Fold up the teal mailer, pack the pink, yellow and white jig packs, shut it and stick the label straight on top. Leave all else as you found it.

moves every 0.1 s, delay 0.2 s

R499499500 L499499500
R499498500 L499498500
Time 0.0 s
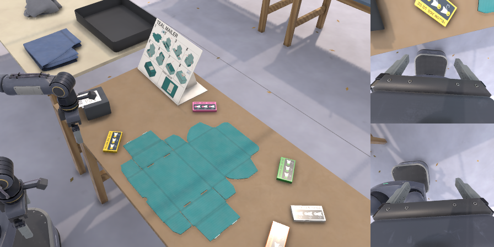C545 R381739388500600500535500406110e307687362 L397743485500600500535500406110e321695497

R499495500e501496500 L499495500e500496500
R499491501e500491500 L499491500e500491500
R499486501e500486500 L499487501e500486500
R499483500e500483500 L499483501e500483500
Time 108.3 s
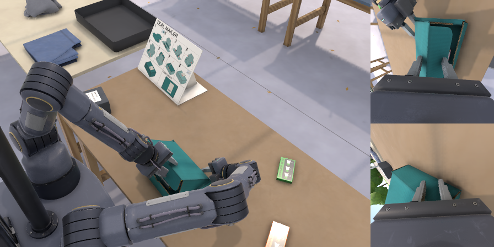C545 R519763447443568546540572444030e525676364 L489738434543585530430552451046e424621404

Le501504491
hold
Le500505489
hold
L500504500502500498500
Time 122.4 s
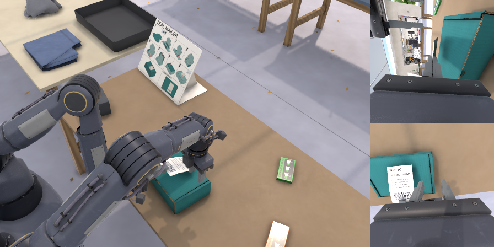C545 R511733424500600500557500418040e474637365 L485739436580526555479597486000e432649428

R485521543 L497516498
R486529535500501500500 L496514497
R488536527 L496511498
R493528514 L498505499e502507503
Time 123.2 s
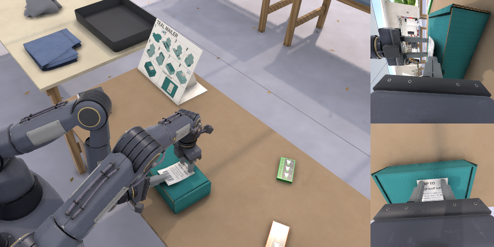C545 R503752448500600499556500417040e473656386 L484750435580526554479597486000e437660427

L498497499
L498497499
L498498499
hold
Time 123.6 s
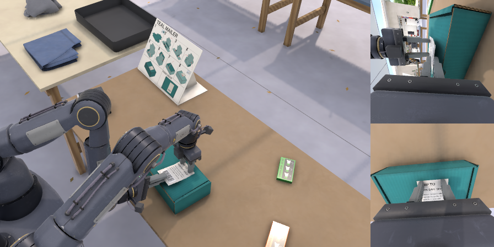C545 R503753448500600500556500417040e473656386 L484749435580526554479597486012e437660427

hold
hold
hold
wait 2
L499500500
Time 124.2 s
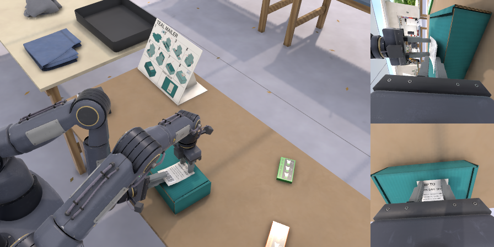C545 R503753448500600500556500417040e473657386 L484749435580526554478597486014e437659427

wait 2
L499499500
hold
L498499499
L492498495
L486496491
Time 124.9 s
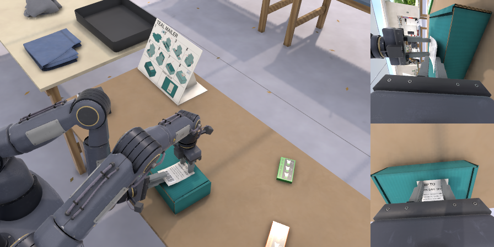C545 R503753448500600500556500417040e473657386 L484749435580526554478597486014e437659427

L482495488
R499503498 L481494491500500500511
R497498497 L476492509497500504500
R493494495 L471489528495500508523e482472532
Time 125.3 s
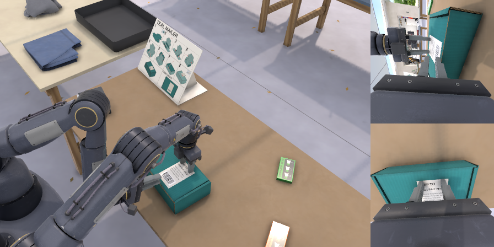C545 R503753448500600500556500417040e473657386 L478748432580526554478597486014e437659425

R481494487 L468487540493500509500e473464543
R471497481 L467487541493500510534e466463542
R476502483 L466487541493499510500e458461540
R489505492 L467486539493499510520e451461537
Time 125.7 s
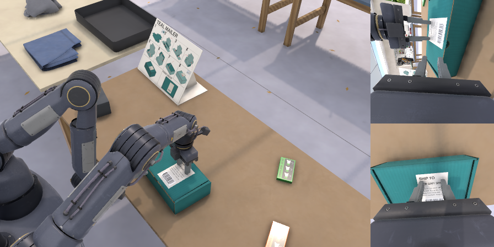C545 R498752445500600500556500417040e472652385 L467744443577538552468592478032e431649434

R498506498 L467487541493500510500
R499505499 L469487537494500509500
L479492523496500506500
R499502499 L492497508
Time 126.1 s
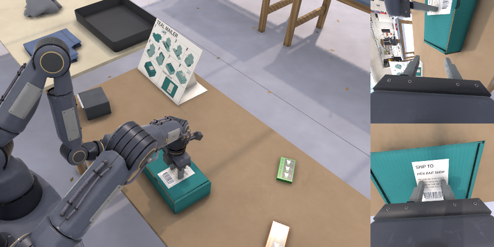C545 R494753442500600500556500417040e470648383 L453738460570554547456584470060e411633450

R498498498
R494493495
R481493487
R471497480
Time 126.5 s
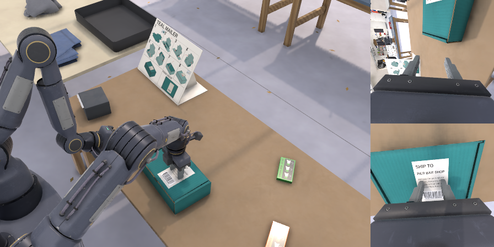C545 R494753442500600500556500417040e470648383 L450737464568558546453582467060e401627453

R476502484
R490505493
R498507498
R499506499
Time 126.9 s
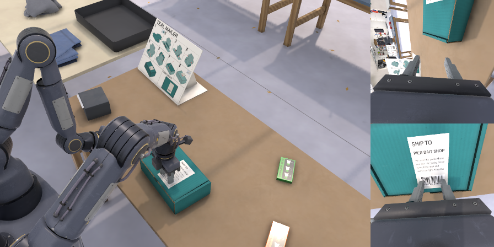C545 R485752436500600500556500417040e467641380 L449737464568557546453582467060e401627453

R499503499
hold
hold
R503484496500500500503
R508466491500500500511e501484480
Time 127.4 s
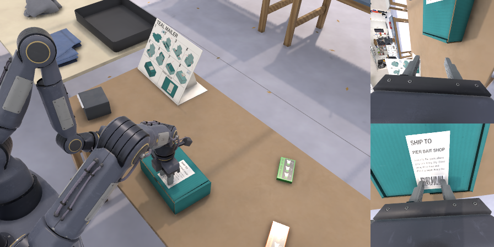C545 R485754436500600500556500417040e467642380 L450737464568557546453582467060e401627453

R517460482
R526468472500500500521
R532473467
R533476467500500500509
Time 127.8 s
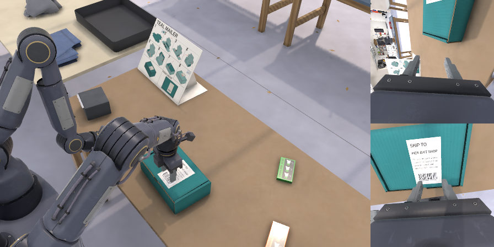C545 R488743432500600500556500417051e467636374 L450737464568557546453582467060e401627453

R533477467
R531478469
R518486481
R506494492
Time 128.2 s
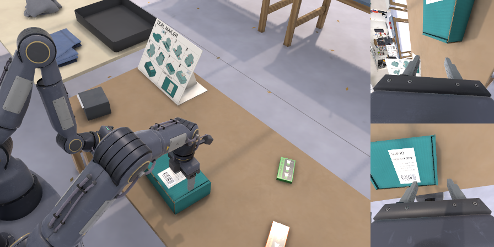C545 R502733419500600500556500417070e470631361 L450737464568557546453582467060e401627453

hold
R499500500499500500500
hold
hold
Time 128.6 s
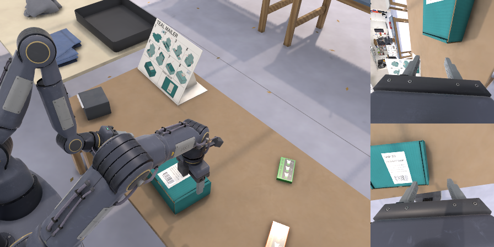C545 R507729414500600500556500417070e471630357 L450737464568557546453582467060e401627453

hold
hold
hold
hold
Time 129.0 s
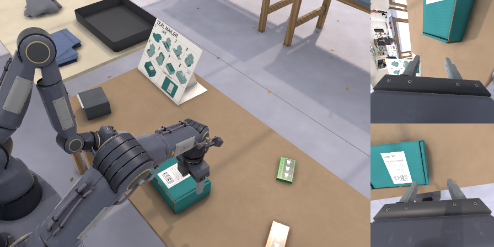C545 R507729414500600500556500417070e471630357 L450737464568557546453582467060e401627453

hold
hold
hold
hold
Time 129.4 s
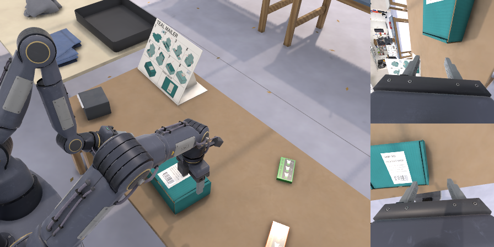C545 R507729414500600500556500417070e471630357 L450737464568557546453582467060e401627453

hold
hold
hold
hold
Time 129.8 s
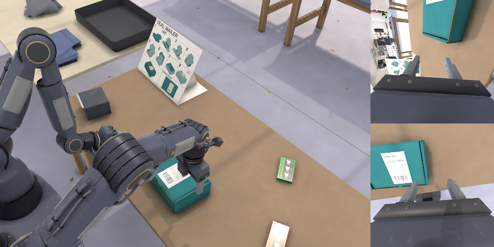C545 R507729414500600500556500417070e471630357 L450737464568557546453582467060e401627453

done
